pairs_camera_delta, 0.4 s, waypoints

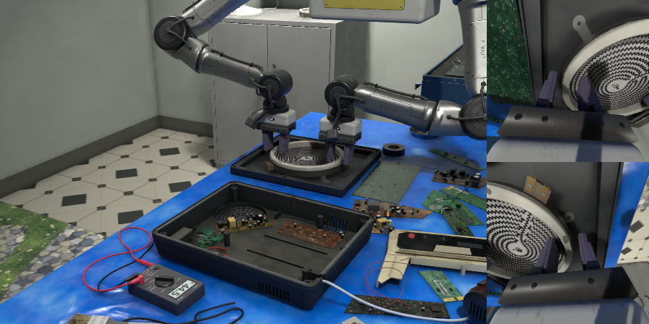R 90 -43 1478, 3 93 38, -86 -17 49, 36. L 247 -13 1389, 2 92 38, -86 -18 49, 36. Camera 566, -3 -93 -38

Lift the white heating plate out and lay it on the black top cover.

R: position x=-1 y=-49 z=-20 | L: position x=-2 y=-49 z=-21
